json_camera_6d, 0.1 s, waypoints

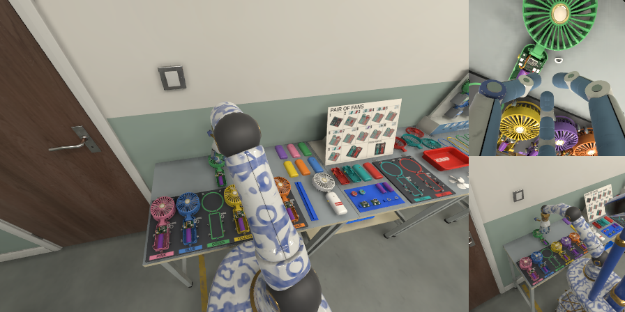R -51 23 856, 0 67 74, 98 -16 14, 17, tips 0 -16 147, 14 8 147, -15 9 146. Base. Camera 731, 0 -69 -73
{"arm": {"position": [-0.051, 0.023, 0.856], "rotation": [-0.210, -0.721, 0.660, 0.978, -0.158, 0.139], "gripper": 0.017, "thumb": [0.000, -0.016, 0.147], "index": [0.014, 0.008, 0.147], "middle": [-0.015, 0.009, 0.146]}, "base": [0.000, 0.000, 0.000]}

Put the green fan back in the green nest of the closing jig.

{"arm": {"position": [-0.062, 0.011, 0.872], "rotation": [-0.211, -0.721, 0.661, 0.978, -0.158, 0.140], "gripper": 0.017, "thumb": [0.000, -0.016, 0.146], "index": [0.014, 0.008, 0.146], "middle": [-0.014, 0.009, 0.146]}, "base": [0.000, 0.001, 0.000]}
